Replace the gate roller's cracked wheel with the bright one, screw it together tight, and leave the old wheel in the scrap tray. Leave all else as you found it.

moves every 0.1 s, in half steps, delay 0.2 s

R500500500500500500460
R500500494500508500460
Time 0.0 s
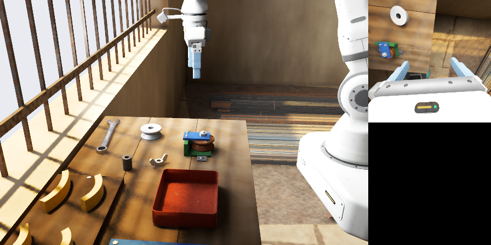C524 R506576513500600500492500600110e577475470

R501502485500520500460
R502506471500538500500
R504508458500556500460
R505510445501574502460
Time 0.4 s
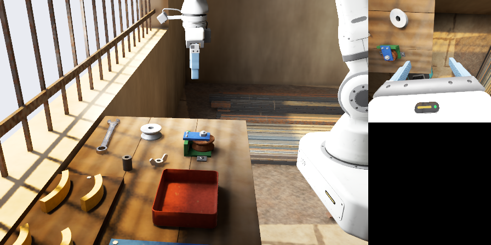C524 R506576511500600500503500600096e577475470

R506514434501588502463
R505514428498596501500
R505514428498598501500
R507514427498598501500
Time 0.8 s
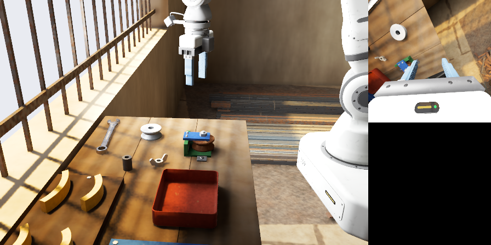C524 R507579498500600501558500582060e580473465

R507514427498598501500
R505514428498598501500
R506514430498598501500
R507514431498594501500
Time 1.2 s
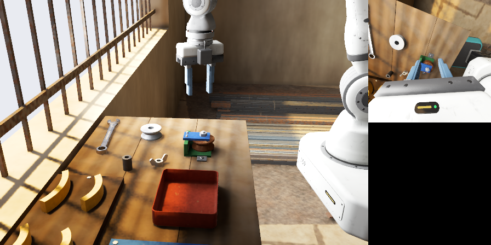C524 R508582482500600500598500521045e583472460

R505514438498586501500
R504522452498568501500
R503534467498546501500
R501538480500526500500
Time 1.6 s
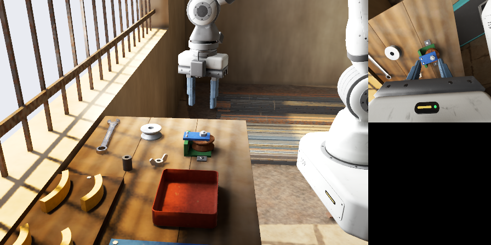C524 R510586468500600500590500456045e585472457

R501530491500510500500
R501518497
hold
hold
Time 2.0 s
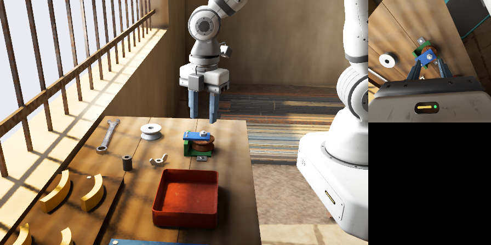C524 R510593464500600500581500441045e581473456

R500502500500502500483
R501514502
R501526502500498500500
R498534501
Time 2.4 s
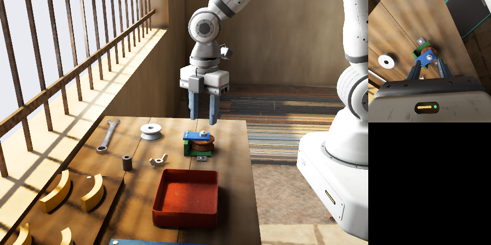C524 R510594464500600500580500440044e580473456

R500536500
R500528500
R500518500
R500508500
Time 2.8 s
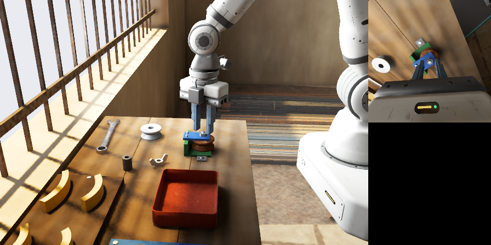C524 R510601464500600500581500441028e574474457

R500502500
hold
R500500500500500500480
hold
hold
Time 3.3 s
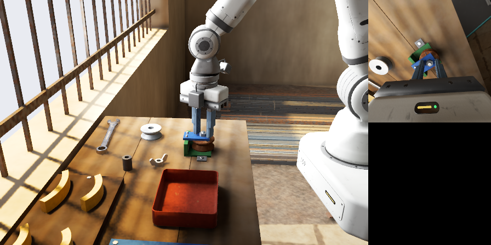C524 R510603464500600500581500441028e573475457

hold
hold
hold
hold
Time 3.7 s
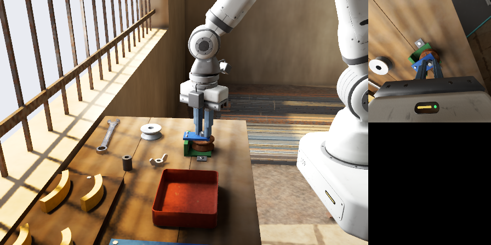C524 R510603464500600500581500441016e572475457

hold
R500500500500484500500
R500500500500462500500
R500500500500432500500
R501500502500404500500
R501500502500392500500
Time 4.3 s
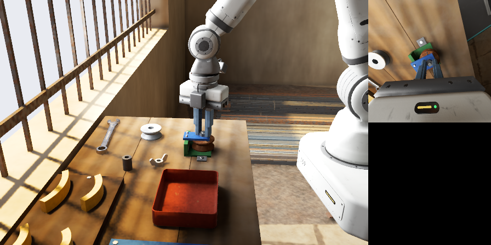C524 R510603464500600500591500459016e572475457

R501500502500390500500
R500500500500390500500
R500500500502392499500
R500500500502392499500
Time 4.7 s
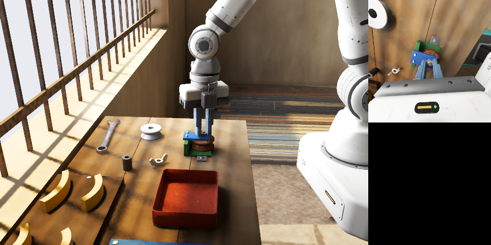C524 R510603464500600500593500538016e573475457

R500500500500390500500
R500500500500390500500
R500500500502390499500
R500500500503390501500
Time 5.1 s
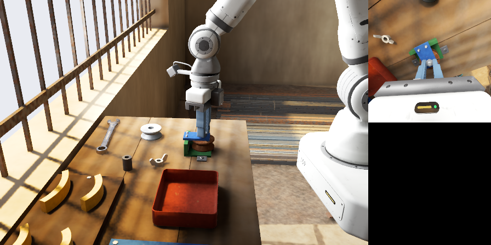C524 R510603464500600500535500594016e573475457

R500500500501390502500
R500500500502390499500
R500500500502390499500
R500500500500390500500
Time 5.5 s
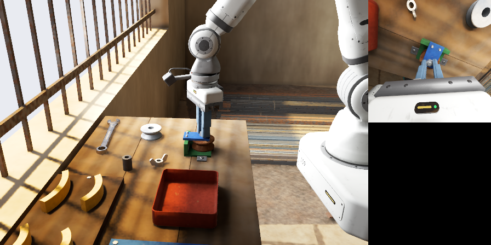C524 R510603464500600500454500589016e573475457

R500500500500390500500
R500500500501390502500
R500500500501390502500
R500500500501392502500
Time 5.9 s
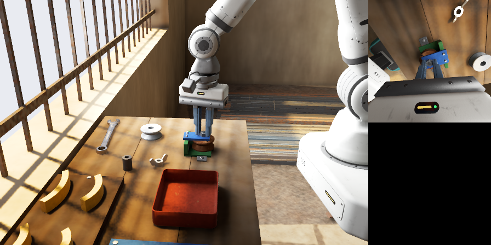C524 R510603464500600500403500526016e573475457

R500500500501392502500
R500500500503390501500
R500500500503392501500
R500500500500402500500
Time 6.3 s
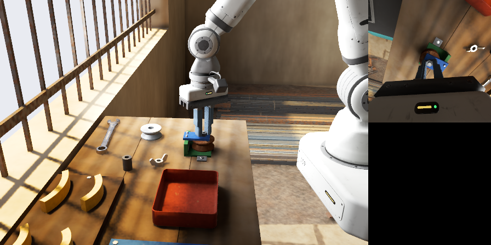C524 R510603464500600500416500446016e573475457

R500500500500420500510
R500500500500454500500
R500500500500484500500
hold
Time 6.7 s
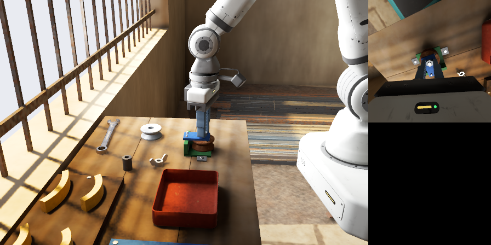C524 R510603464500600500467500406022e573475457

R500498500500508500500
R500498500500550500500
R500500500500596500500
R500500500500616500500
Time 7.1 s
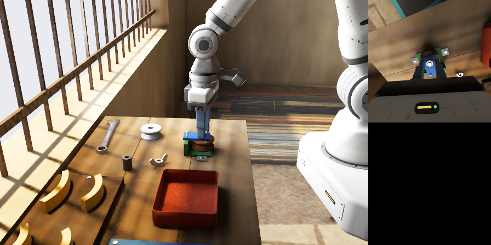C524 R510603464500600500463500407026e573475457

R500500500500618500500
R500500500500618500500
R500500500498618501500
R500500500498618501500
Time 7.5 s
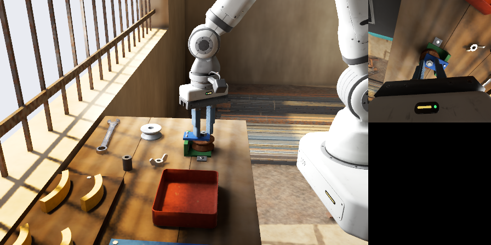C524 R510603464500600500405500468026e573475457

R502498499500618500500
R500500500500618500500
R500500500500618500500
R500500500500618500500
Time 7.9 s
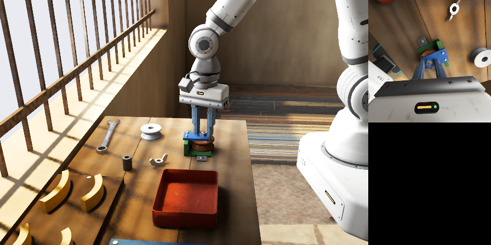C524 R510603464500600500416500553026e573475457

R500498500498618501500
R500500500498618501500
R500500500498620501500
R500500500500620500500
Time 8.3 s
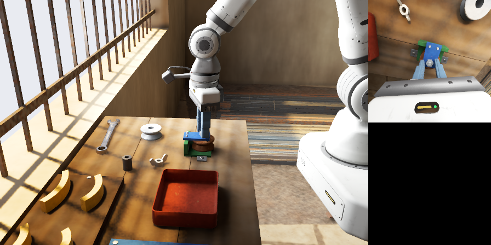C524 R510603464500600500489500599026e573475457

R500500500499618498500
R500500500498618501500
R500500500498618501500
R502498499500618500500
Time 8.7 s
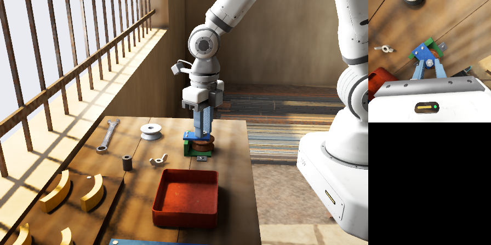C524 R510603464500600500571500570026e573475457

R500500500500618500500
R500500500498618501500
R500500500498616501500
R500500500500602500500
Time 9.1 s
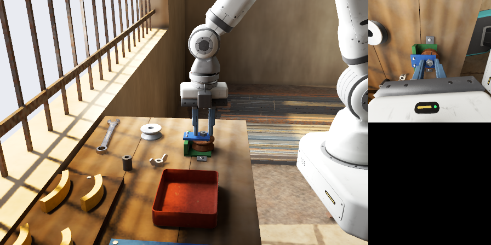C524 R510603464500600500599500488026e573475457

R500500500500582500486
R500498500500546500500
R500498500500516500500
hold
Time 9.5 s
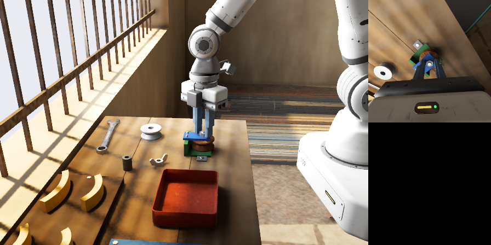C524 R510603464500600500569500428020e573475457

R500500500500492500500
R500498500500450500494
R500498500500404500500
R500498500500384500500
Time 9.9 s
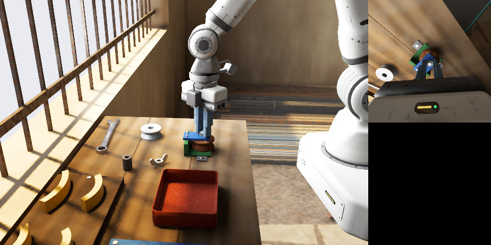C524 R510603464500600500572500431016e573475457

R500498500500382500500
R500498500501382502500
R500498500503382501500
R500498500502382499500
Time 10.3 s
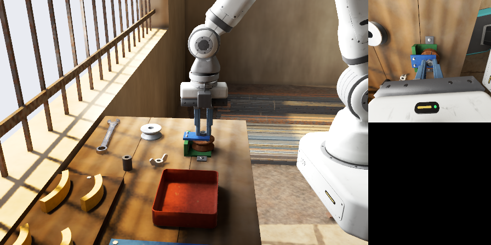C524 R510603464500600500600500509016e573475457

R500498500500382500500
R500498500500382500500
R500498500500382500500
R500498500500382500500
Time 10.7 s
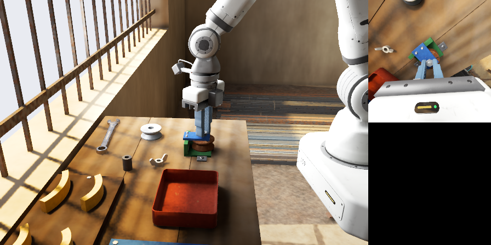C524 R510603464500600500555500583016e573475457

R500498500502382499500
R500498500502382499500
R500498500500380500500
R500498500500380500500
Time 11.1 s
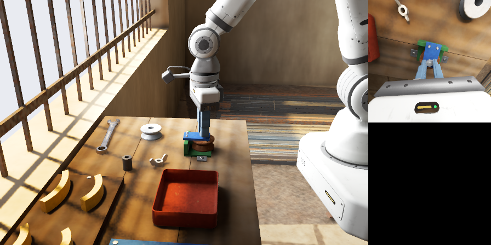C524 R510603464500600500469500595016e573475457

R500500500501382502500
R500500500501382502500
R500500500502382499500
R500500500502382499500
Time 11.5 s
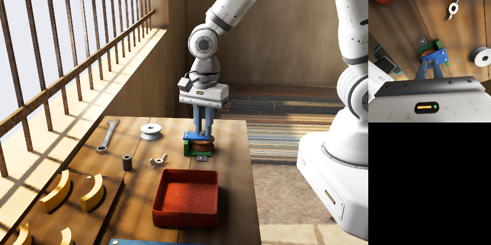C524 R510602464500600500411500545016e573475457

R500500500500382500500
R500500500500382500500
R500500500501384502500
R500500500500398500500
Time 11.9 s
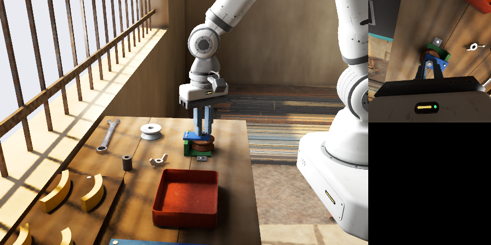C524 R510602464500600500409500459016e573475457

R500500500500418500500
R500500500500452500500
hold
hold
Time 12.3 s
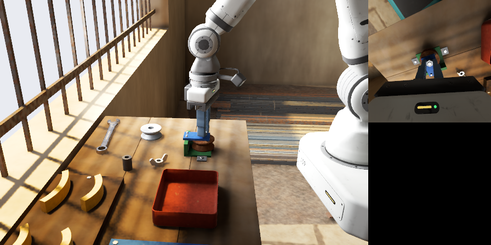C524 R510602464500600500467500406016e573475457

hold
R500500500500500500510
hold
hold
hold
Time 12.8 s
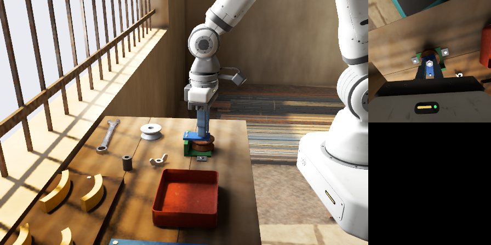C524 R510602464500600500469500405016e573475457

R500498500500526500500
R500498500500574500500
R500500500500608500500
R500500500500618500500
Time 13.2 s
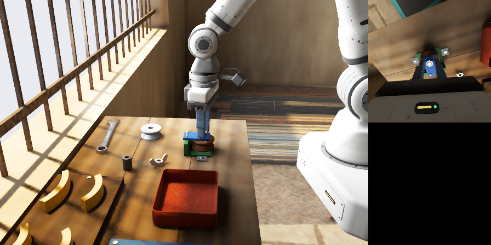C524 R510602464500600500462500407026e573475457

R500500500500618500500
R500500500500618500500
R500500500500618500500
R500500500500618500500
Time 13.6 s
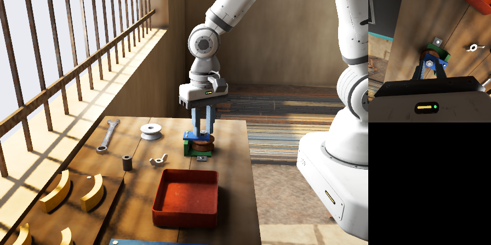C524 R510602464500600500405500467026e573475457

R500500500500618500500
R500500500498618501500
R500498500498618501500
R502498499500620500500
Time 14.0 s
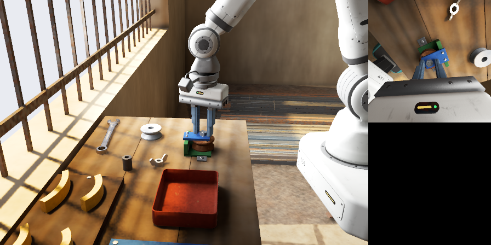C524 R510602464500600500415500553026e573475457

R500500500500620500500
R500500500500618500500
R500500500500618500500
R500500500498618501500
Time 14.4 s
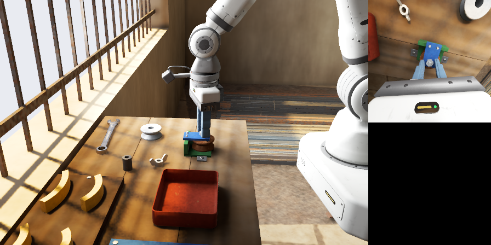C524 R510602464500600500490500599026e573475457

R500500500498618501500
R500500500500618500500
R500498500500618500500
R500500500498618501500
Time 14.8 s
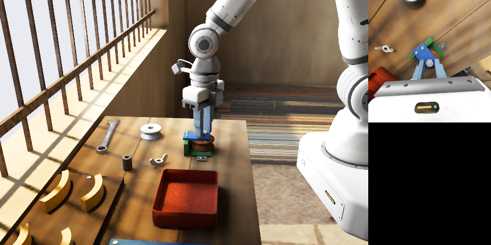C524 R510602464500600500571500570026e573475457

R500500500498618501500
R500500500500618500500
R500498500500610500500
R500500500500594500500
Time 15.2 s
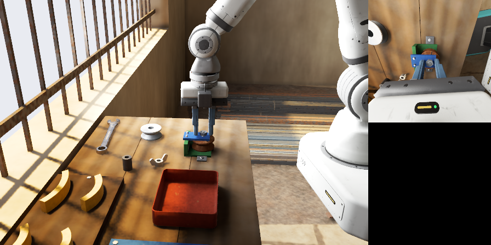C524 R510602464500600500599500488026e573475457

R500500500500564500485
R500500500500530500500
hold
hold
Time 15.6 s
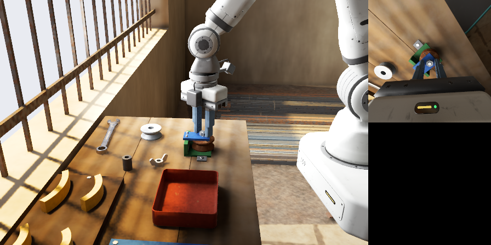C524 R510602464500600500569500428026e573475457

hold
hold
hold
hold
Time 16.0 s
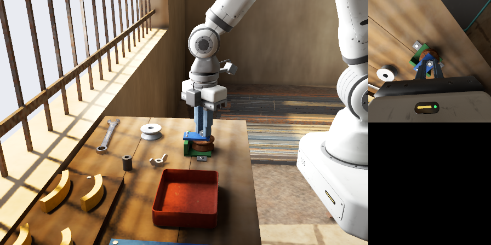C524 R510602464500600500567500426017e573475457

R500500500500472500494
R500500500500426500500
R500500500500394500500
R500500500500384500500
R500500500500382500500
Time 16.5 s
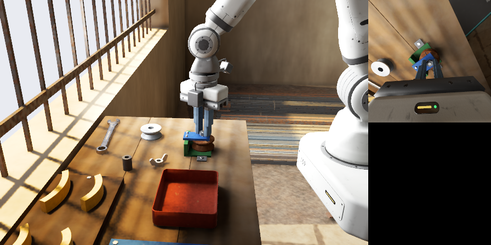C524 R510602464500600500584500446016e573475457

R500500500500380500500
R500500500500380500500
R500500500500382500500
R500500500500382500500
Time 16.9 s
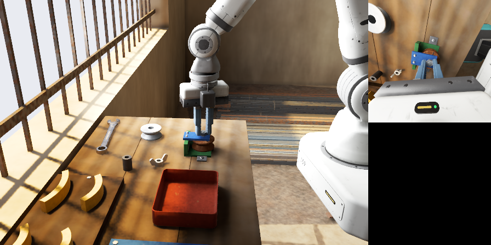C524 R510602464500600500595500531016e573475457

R500500500500382500500
R500500500503382501500
R500500500503382501500
R500500500500382500500
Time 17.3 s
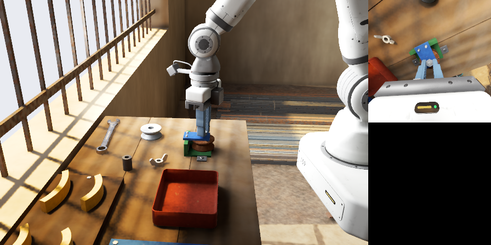C524 R510602464500600500535500594016e573475457

R500500500502382499500
R500500500502382499500
R500500500502382499500
R500500500500380500500
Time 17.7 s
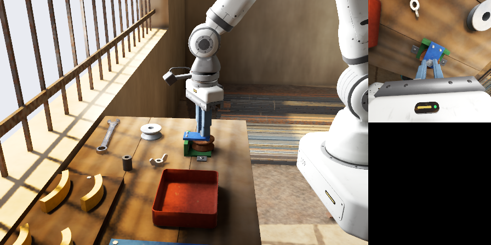C524 R510602464500600500449500586016e573475457

R500500500500380500500
R500500500502382499500
R500500500502382499500
R500500500501382502500
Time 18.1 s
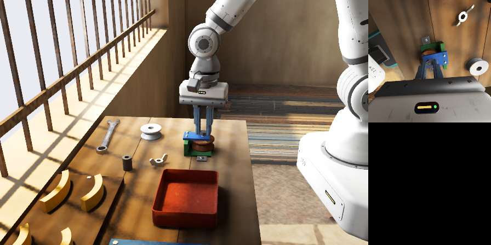C524 R510602464500600500401500513016e573475457

R500500500500382500500
R500500500500390500500
R500500500500406500500
R500500500500436500510
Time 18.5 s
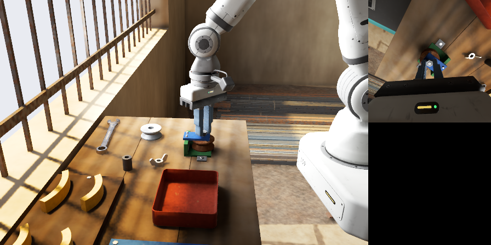C524 R510602464500600500420500439016e573475457

R500500500500470500500
hold
hold
R500498500500528500500
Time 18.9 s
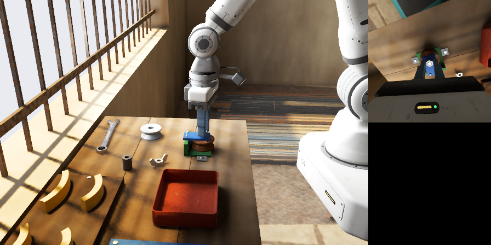C524 R510602464500600500469500405024e573475457

R500498500500576500500
R500500500500608500500
R500500500500616500500
R500500500500618500500
